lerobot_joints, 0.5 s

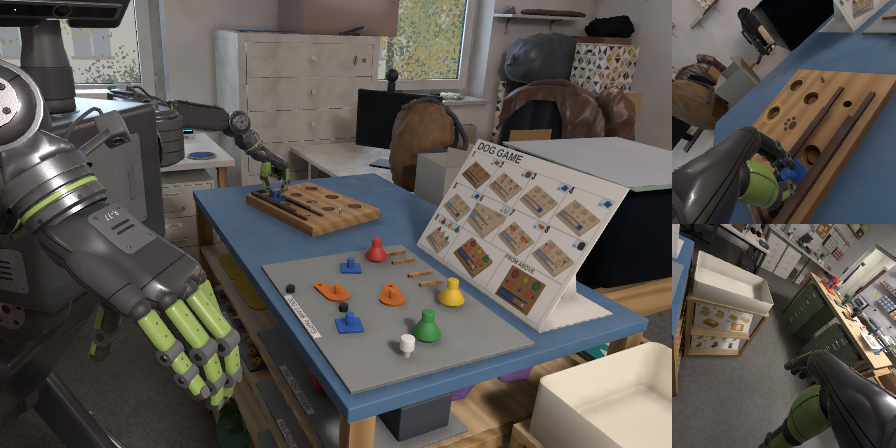R joints 57 72 -17 130 -101 104 -135, 374 -316 259, 0 0 -100, 100 0 0, 96, tips 15 -12 123, 21 106 124, 4 106 125, -13 107 122, -28 104 102. L joints 89 137 -101 85 108 -44 -27, 76 733 55, 0 -1 -100, -83 -56 0, 8, tips 16 -35 124, 24 -57 125, 6 -58 125, -10 -43 56, -22 -42 51. Torso joints 413. Base. Camera 594 -638 526, -22 91 -36, 97 25 4
{"right_j1.pos": 56.7, "right_j2.pos": 71.9, "right_j3.pos": -16.8, "right_j4.pos": 130.2, "right_j5.pos": -100.7, "right_j6.pos": 103.7, "right_j7.pos": -135.3, "right_grip.pos": 100, "right_thumb_x.pos": 14.9, "right_thumb_y.pos": -12.0, "right_thumb_z.pos": 123.1, "right_index_x.pos": 21.1, "right_index_y.pos": 105.6, "right_index_z.pos": 124.2, "right_middle_x.pos": 4.0, "right_middle_y.pos": 106.3, "right_middle_z.pos": 125.3, "right_ring_x.pos": -12.5, "right_ring_y.pos": 106.7, "right_ring_z.pos": 121.6, "right_little_x.pos": -28.1, "right_little_y.pos": 104.4, "right_little_z.pos": 102.2, "left_j1.pos": 89.4, "left_j2.pos": 137.0, "left_j3.pos": -101.4, "left_j4.pos": 85.0, "left_j5.pos": 108.1, "left_j6.pos": -44.3, "left_j7.pos": -26.6, "left_grip.pos": 8, "left_thumb_x.pos": 15.6, "left_thumb_y.pos": -34.7, "left_thumb_z.pos": 124.3, "left_index_x.pos": 24.3, "left_index_y.pos": -57.5, "left_index_z.pos": 125.4, "left_middle_x.pos": 6.4, "left_middle_y.pos": -57.7, "left_middle_z.pos": 125.1, "left_ring_x.pos": -9.8, "left_ring_y.pos": -43.0, "left_ring_z.pos": 55.9, "left_little_x.pos": -21.8, "left_little_y.pos": -41.5, "left_little_z.pos": 51.4, "t1.pos": 413.0, "forward.pos": 0.0, "left.pos": 0.0, "turn_left.pos": 0.0}

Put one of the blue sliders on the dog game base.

{"right_j1.pos": 56.8, "right_j2.pos": 71.9, "right_j3.pos": -16.9, "right_j4.pos": 130.3, "right_j5.pos": -100.7, "right_j6.pos": 103.8, "right_j7.pos": -135.3, "right_grip.pos": 100, "right_thumb_x.pos": 14.9, "right_thumb_y.pos": -12.0, "right_thumb_z.pos": 123.1, "right_index_x.pos": 21.1, "right_index_y.pos": 105.6, "right_index_z.pos": 124.3, "right_middle_x.pos": 3.9, "right_middle_y.pos": 106.3, "right_middle_z.pos": 125.3, "right_ring_x.pos": -12.6, "right_ring_y.pos": 106.7, "right_ring_z.pos": 121.6, "right_little_x.pos": -28.2, "right_little_y.pos": 104.3, "right_little_z.pos": 102.2, "left_j1.pos": 93.5, "left_j2.pos": 137.0, "left_j3.pos": -100.6, "left_j4.pos": 75.1, "left_j5.pos": 111.6, "left_j6.pos": -49.8, "left_j7.pos": -37.3, "left_grip.pos": 0, "left_thumb_x.pos": 15.9, "left_thumb_y.pos": -43.4, "left_thumb_z.pos": 121.8, "left_index_x.pos": 23.1, "left_index_y.pos": -52.5, "left_index_z.pos": 124.2, "left_middle_x.pos": 6.2, "left_middle_y.pos": -53.3, "left_middle_z.pos": 123.2, "left_ring_x.pos": -9.9, "left_ring_y.pos": -43.3, "left_ring_z.pos": 55.7, "left_little_x.pos": -21.1, "left_little_y.pos": -40.6, "left_little_z.pos": 52.0, "t1.pos": 413.0, "forward.pos": 0.0, "left.pos": 0.0, "turn_left.pos": 0.0}
